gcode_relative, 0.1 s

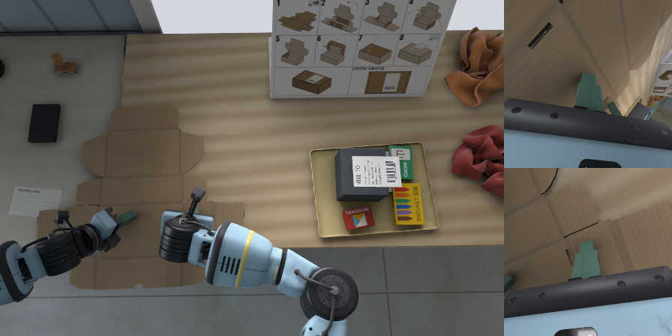R 576 -67 18, 41 -1 -91, -13 -99 -5, 0. L 569 93 17, 49 -45 -75, 50 -56 66, 0. Base. Camera 412 -212 1023, 27 0 -96, -1 -100 0

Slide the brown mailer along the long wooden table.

T1 G91 G1 X-1.0 Y0.3 Z0.0
T2 G91 G1 X-0.9 Y0.5 Z0.1
